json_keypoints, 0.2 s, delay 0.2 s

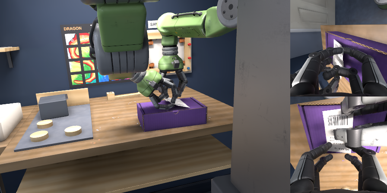R 580 -13 99, 0 -1 -100, 0 100 -1, 32, tips 19 -24 147, 18 24 147, -18 24 147, -18 -25 146. L 507 6 90, 7 -74 -67, -6 67 -74, 0, tips 18 14 141, 18 2 135, -18 -25 146, -18 -22 97. Base. Camera -234 226 320, 95 -16 -26, -18 -98 -6
{"right": {"points": [580.9, -12.6, 219.3, 580.4, -39.4, 99.4, 580.5, 13.1, 99.1], "thumb": [18.8, -24.0, 146.7], "index": [18.4, 24.5, 146.5], "middle": [-18.4, 24.3, 146.6], "ring": [-18.4, -24.5, 146.3]}, "left": {"points": [498.9, 94.7, 170.6, 506.7, 12.6, 82.9, 507.9, -0.7, 97.8], "thumb": [17.8, 13.8, 140.9], "index": [18.4, 1.7, 134.5], "middle": [-18.4, -25.0, 146.2], "ring": [-18.4, -21.5, 97.4]}, "base": [0.0, 0.0, 0.000]}

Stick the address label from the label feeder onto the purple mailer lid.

{"right": {"points": [579.1, -14.1, 198.9, 579.1, -40.2, 78.9, 579.2, 12.4, 79.0], "thumb": [18.8, -24.2, 146.8], "index": [18.4, 24.8, 146.6], "middle": [-18.4, 24.7, 146.7], "ring": [-18.4, -24.8, 146.4]}, "left": {"points": [498.9, 93.8, 170.7, 506.7, 11.8, 83.0, 507.9, -1.6, 97.8], "thumb": [17.8, 9.3, 139.0], "index": [18.4, 5.7, 132.7], "middle": [-18.4, -24.9, 146.3], "ring": [-18.4, -21.4, 97.4]}, "base": [-0.1, 0.0, 0.000]}
